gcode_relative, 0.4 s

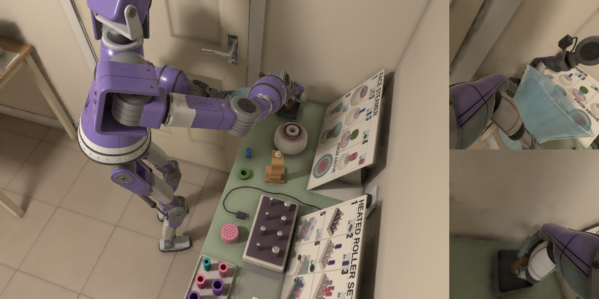R 597 38 61, 0 0 -100, 91 41 0, 14, tips 15 33 124, 24 61 125, 6 62 125, -11 43 56. L 410 35 62, 41 -87 -28, -90 -43 0, 92, tips 14 9 124, 21 -102 126, 4 -95 126, -12 -95 121. Base. Camera 119 -864 1156, 12 56 -82, 97 -25 -2

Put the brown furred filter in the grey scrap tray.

T1 G91 G1 X0.1 Y-0.1 Z-13.4 A0.1 B-0.3 C0.0 S18.8
T1 M100 (thumb) -0.3 -14.2 3.3
T1 M100 (index) 1.2 8.0 1.9
T1 M100 (middle) 0.0 7.9 2.2
T2 G91 G1 X0.0 Y0.0 Z0.0 A0.0 B0.0 C0.0 S77.1
